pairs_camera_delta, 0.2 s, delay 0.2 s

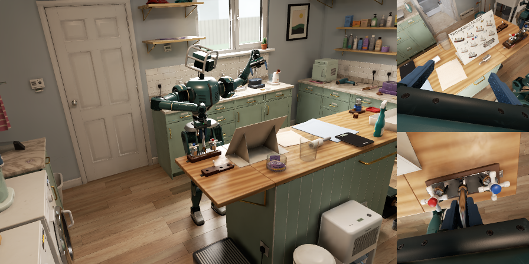R 34 33 1954, 6 92 40, -89 23 -39, 19. L 491 -492 2258, 5 84 -54, -88 30 37, 110. Base. Camera 1811, -6 -92 -38

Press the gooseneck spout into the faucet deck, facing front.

R: position x=+1 y=+23 z=+8 rotation rx=-0.4 ry=+0.1 rz=+0.0 grip=-18 | L: position x=+0 y=+0 z=+0 | base forward=+0 left=+0 turn_left=+0.0
